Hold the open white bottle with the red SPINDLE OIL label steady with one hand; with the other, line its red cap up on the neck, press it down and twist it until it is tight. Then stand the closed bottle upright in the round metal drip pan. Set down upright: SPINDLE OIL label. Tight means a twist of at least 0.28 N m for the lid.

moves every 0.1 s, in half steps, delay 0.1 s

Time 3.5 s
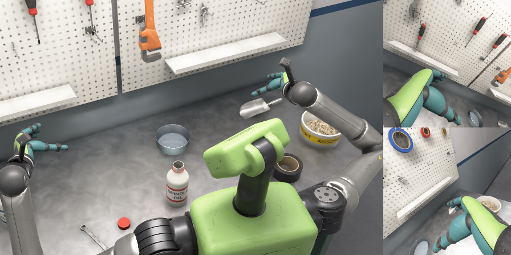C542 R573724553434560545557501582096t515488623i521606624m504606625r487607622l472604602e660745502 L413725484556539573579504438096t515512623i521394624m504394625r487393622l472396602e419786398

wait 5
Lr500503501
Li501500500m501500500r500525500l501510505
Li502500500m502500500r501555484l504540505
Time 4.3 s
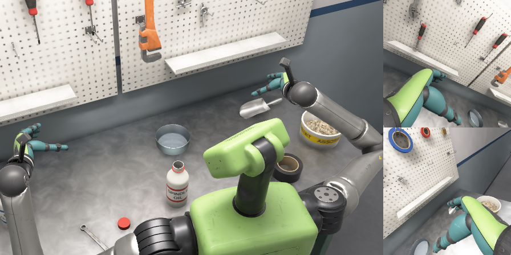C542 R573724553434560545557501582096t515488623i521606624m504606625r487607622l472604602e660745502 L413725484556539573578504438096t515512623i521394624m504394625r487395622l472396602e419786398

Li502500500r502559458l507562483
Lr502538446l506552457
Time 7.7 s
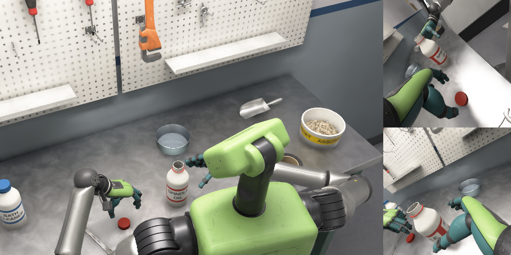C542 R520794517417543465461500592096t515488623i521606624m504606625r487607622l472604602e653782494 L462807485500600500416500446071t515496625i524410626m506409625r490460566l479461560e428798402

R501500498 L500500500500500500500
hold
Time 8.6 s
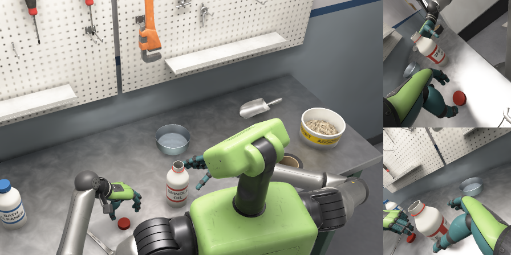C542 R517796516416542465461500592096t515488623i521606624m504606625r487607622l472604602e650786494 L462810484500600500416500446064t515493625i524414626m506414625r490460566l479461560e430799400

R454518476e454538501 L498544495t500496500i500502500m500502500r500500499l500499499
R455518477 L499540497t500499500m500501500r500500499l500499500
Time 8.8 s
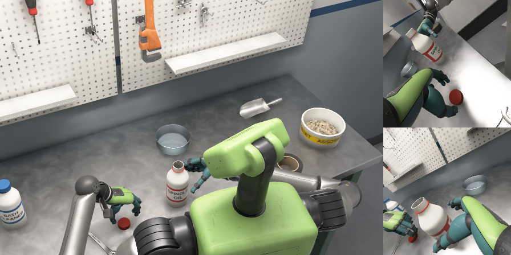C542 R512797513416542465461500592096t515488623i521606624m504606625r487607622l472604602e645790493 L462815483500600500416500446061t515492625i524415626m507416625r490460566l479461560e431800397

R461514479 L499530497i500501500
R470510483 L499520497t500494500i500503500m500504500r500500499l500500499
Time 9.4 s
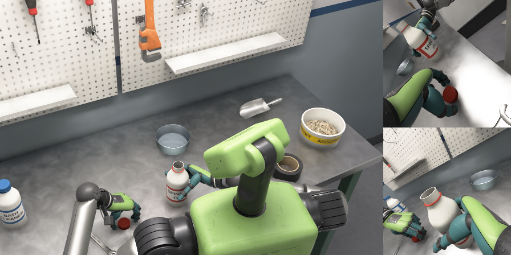C542 R503801508416542465461500592096t515488623i521606624m504606625r487607622l472604602e635798492 L461821483499600500416500446058t516491625i524417626m506418625r490460566l478461559e433802395

Lt500493500i500502500m500501500r500500497
Rt500502501m500497500r500497500l500498501 L502508501t500492500i500503500m500502500r500500497l500499498
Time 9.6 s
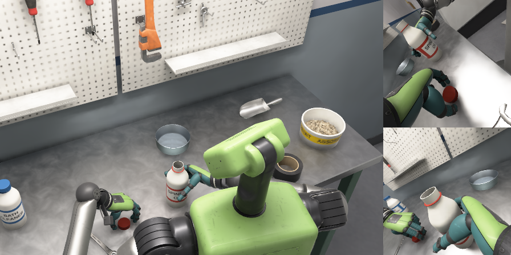C542 R503801508416542465461500592096t515488623i521606624m504606625r487607622l472604602e635798492 L461821483499600500416499446054t516489624i524420625m506421625r490460563l479461557e433801395

Rt500505501m500495500r500495500l500497502 L502504501t500488499i499505500m500504500l500499498
Rt500504501m500495500r500495500 L500502500t500487499m500505500r500500497l500499498
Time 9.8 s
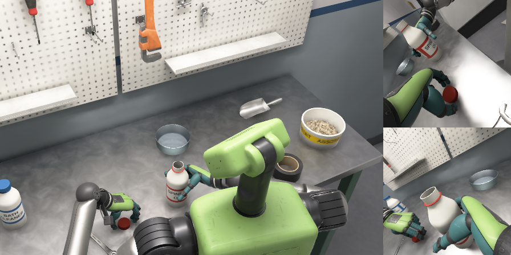C542 R503801508416542465461500592096t515488623i521606624m504606625r487606622l472604603e635798492 L461821483499600500416499446053t516489625i524420625m506421625r490460562l479460556e433801395

Rt500506501m500495500r500495500 L501500498t500488499i499506500m500506500r500499497l500499498
Rt500506500m500495500r500495500l500497502 Lt500491498i500506499m500506499l500499498
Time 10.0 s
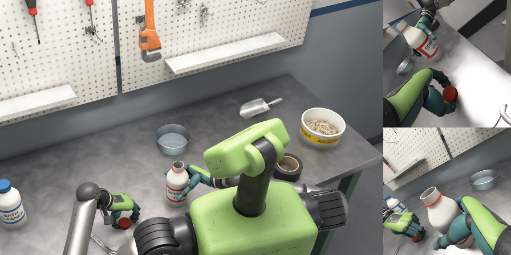C542 R503801508416542465461500592096t515492624i521606624m504602625r488602622l472602604e635798492 L461821483499600500416500446041t515481624i523424625m506424625r490460560l479460554e433801395

Rm500495500r500495500l500496502 Lt500493499i500507499m500506499l500499498
Rt500504500m500495500r500495500 Lt501492499r500499498l500499498
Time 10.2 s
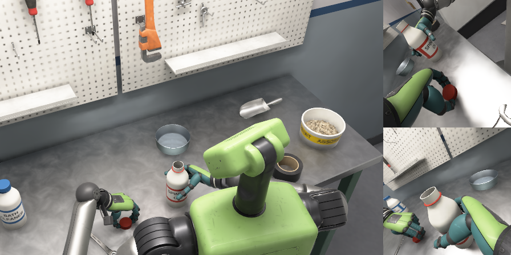C542 R503801508416542465461500592092t515496625i521606624m504599625r488599622l472601604e635798492 L461821482500600500416500446036t515477624i523425625m506427625r490459558l478459553e433801395

Rt500505500m500495500r500495500l500498501
Rt500506500m500495500r500495500l500498501 Lt501491498i500506499m500505499
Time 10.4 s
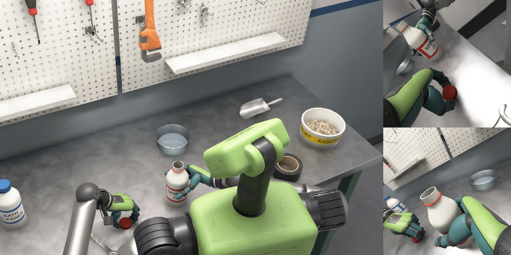C542 R503801508416542465461500592088t515498624i521606624m504596625r488596622l472598606e635798492 L461821482500600500416500446035t515477624i524426625m506428625r490459557l478458552e433802394

Rt500505500m500495500r500495500 Lt501490498r499498499
Rt500505500m500495500r500495500l501497501
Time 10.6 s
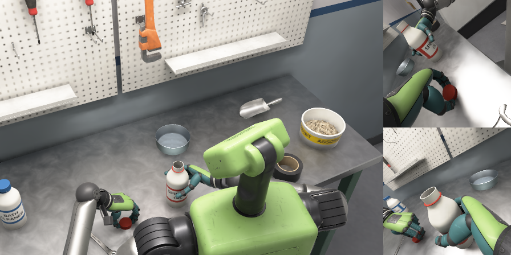C542 R503801508416542465461500592083t515502624i521606624m504593625r488593622l472597606e635798492 L461821482500600500416500446035t515477624i524427625m507428625r490459556l478458551e433802395

Rt500505500m500495500r500499500l501496502
Rt500505500m500495500r500501500
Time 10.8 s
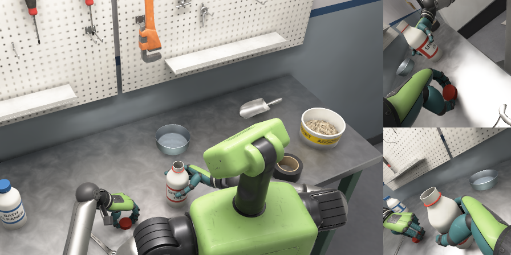C542 R503801508416542465461500592079t515504624i521606624m504590625r488590622l472596607e635798492 L461821482500600500416500446035t515477624i524427625m507428625r490457556l478458551e433802395

Rt500506500i500497501m500498500r500502500l500499500
Rt501522498i500488503m500494499
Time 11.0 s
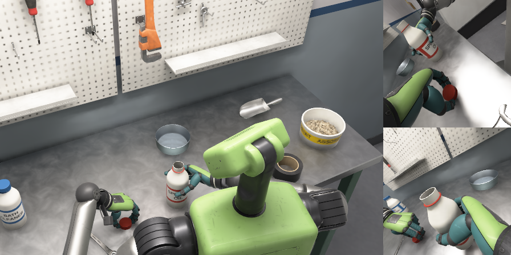C542 R503801508416542465461500592076t515506624i521606624m504589625r488591622l473593608e635798492 L461821482500600500416500446035t515477624i524427625m507428625r490457556l478458551e433802394

Rt502537494i499480505m500490499r500499500
Rt502540491i499480503m500487498r500497500
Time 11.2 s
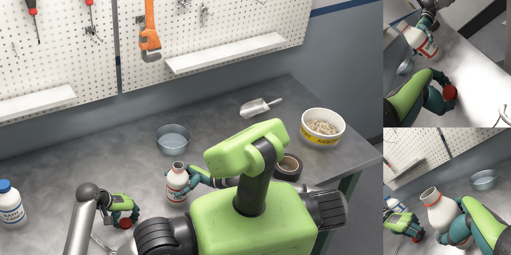C542 R503801508416542465461500592072t516509624i521602625m504589625r488592622l473593608e635798492 L461821482500600500416500446035t515477624i524427625m507428625r490457556l478458551e433801394

Rt503541490i499481503m500482498r500493500
Rm500482497l500497501
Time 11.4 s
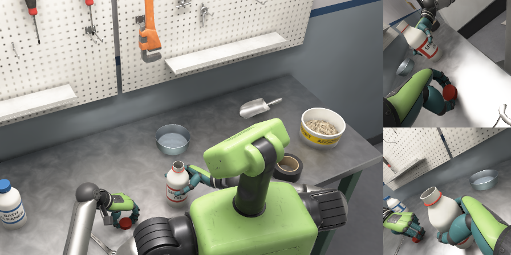C542 R503801508416542465461500592067t516511624i520598626m504589625r488592621l473593607e635798492 L461821482500600500416500446035t515477624i524427625m507428625r490457556l478458551e433801394

Rt503541489i500485502r500493500
Rm500484497
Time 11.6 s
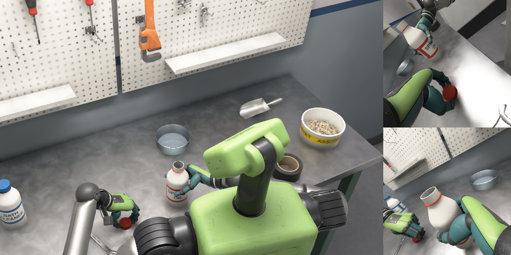C542 R503801508416542465461500592067t516510625i520597627m504588625r487590621l473593607e635798492 L461821482500600500416500446035t515477624i524427625m507428625r490457556l478458551e433801394

hold
Rt502542489i501487502 L500496500
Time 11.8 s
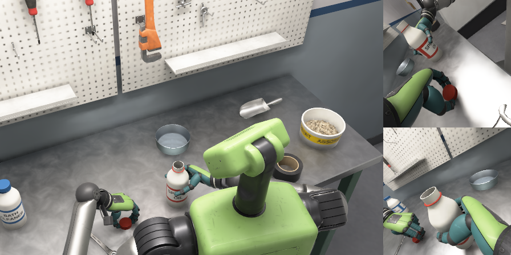C542 R503801508416542465461500592066t516510624i520595627m504588625r487590621l473590608e635798492 L461821482500600500416500446035t515477624i524427625m507428625r490457556l478458551e433801394

L500490500
L500482500
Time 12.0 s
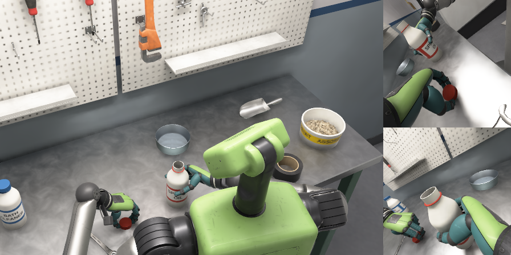C542 R503801508416542465461500592066t516510624i520594627m504588625r487590621l473590608e635798492 L461821482500600500416500446035t515477624i524427625m507428625r490457556l478458551e433801395

L500478500t502490498i499506499
L500480500
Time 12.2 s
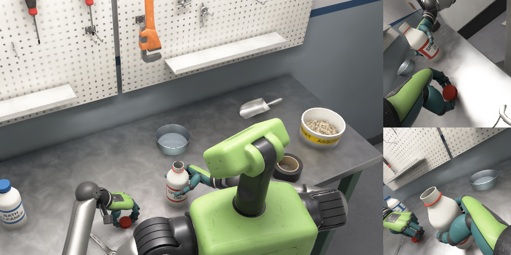C542 R503801508416542465461500592066t516510624i521596627m504588625r487590621l473590608e635798492 L461819483500600500416500446035t515477624i524427625m507428625r490457556l478458551e432801395

L500486500
L500492500
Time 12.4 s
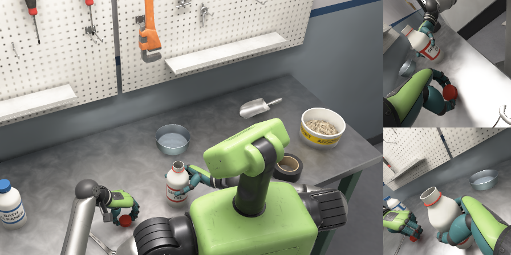C542 R503801508416542465461500592066t516510624i521596627m504588625r487590621l473590608e635798492 L461817482500600500416500446035t516477624i524427625m507428625r490457556l478458551e431800396

hold
hold
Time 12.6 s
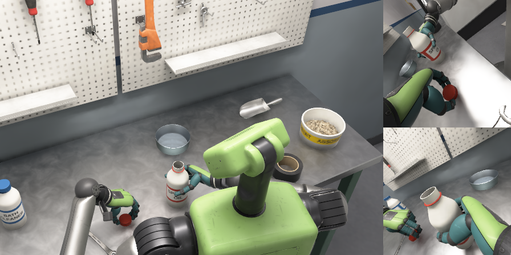C542 R503801508416542465461500592066t516510624i521596627m504588625r487590621l473590608e635798492 L461816483500600500416500446035t516477624i524427625m507428625r490457556l478458551e431800396

hold
L502490501500496500500e503504508
